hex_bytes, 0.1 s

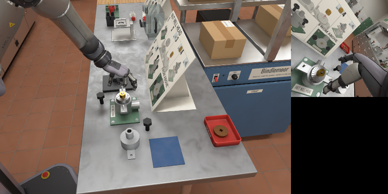R -94 532 641, 0 100 0, 99 0 -16, 81, tips 13 -8 104, 20 85 106, 5 87 106, -8 34 56. Base. Camera 1491, -1 68 73, 100 1 0

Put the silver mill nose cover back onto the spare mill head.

6FB85585F7FE7FF77D01C800800800800800800800800800800800800800800800
